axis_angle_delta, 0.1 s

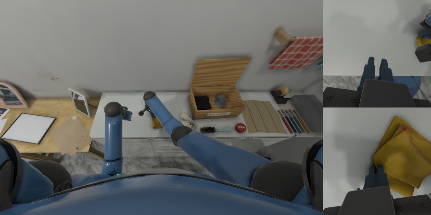R 535 59 15, -4 -6 -100, -61 -79 7, 4. L 455 217 140, 31 0 -95, -17 -98 -6, 14. Base. Head 0 58. Camera 99 0 832, 53 0 -85, 0 -100 0

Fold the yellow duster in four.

right position: -0.1 -0.1 -0.3; rotation: 0.87 0.44 0.20 0.2; gripper: 0.1
left position: 0.0 0.0 0.0
base: 0.0 0.0 0.0
